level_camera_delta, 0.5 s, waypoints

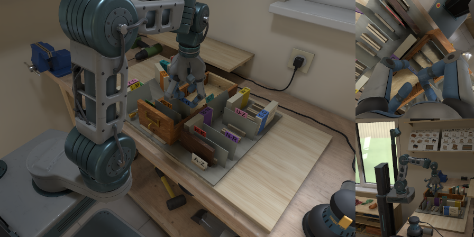R 33 462 636, -2 100 2, -72 -3 69, 40, tips 0 -31 159, 21 0 124, 0 28 158, -21 0 124. Base. Camera 604, 1 65 76, 100 -2 0

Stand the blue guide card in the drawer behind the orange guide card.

R498512502498500497485t500503499i500500501m500494498r500500501 B500500499
